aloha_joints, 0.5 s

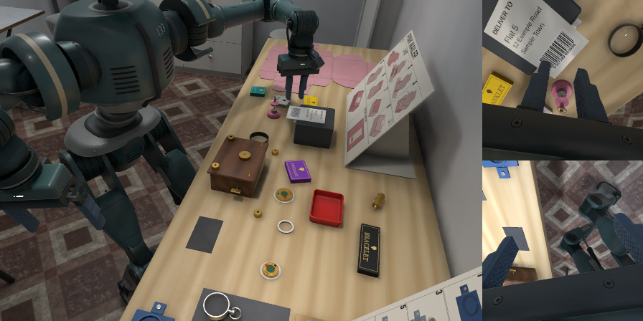R joints 7 99 6 120 -66 88 -95, 337 -355 191, 4 21 -98, -81 -57 -15, 110. L joints 80 84 -71 125 -86 97 2, 338 356 135, 0 0 -100, -62 -78 0, 29. Torso joints 329. Base. Camera 804 -472 646, -48 60 -63, 77 64 2
[1.399, 1.473, -1.247, 2.185, -1.497, 1.702, 0.042, 0.26, 0.115, 1.737, 0.098, 2.096, -1.157, 1.531, -1.658, 1.00, 0.329, 0.000, 0.000, 0.000]

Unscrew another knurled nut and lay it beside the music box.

[1.396, 1.474, -1.250, 2.186, -1.501, 1.696, 0.042, 0.26, 0.268, 1.511, -0.049, 2.078, -1.214, 1.571, -1.045, 1.00, 0.331, 0.000, 0.000, 0.000]
